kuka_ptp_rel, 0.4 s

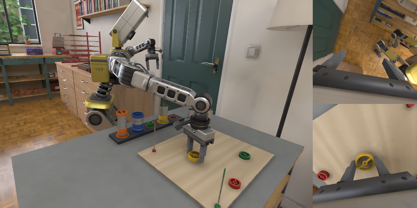R joints 82 78 -98 51 -82 77 -52, 371 -658 34, 0 0 -100, -40 91 0, 53. L joints 102 86 -74 133 -70 99 3, 299 295 226, 11 -13 -98, -74 -68 0, 110. Torso joints 313. Base. Camera 145 -1204 427, 12 94 -32, 99 -11 4

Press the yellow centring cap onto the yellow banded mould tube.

R: PTP_REL {A1 4.95, A2 6.78, A3 2.59, A4 16.29, A5 -5.59, A6 5.41, A7 11.31}
R: GRIP(42.9)
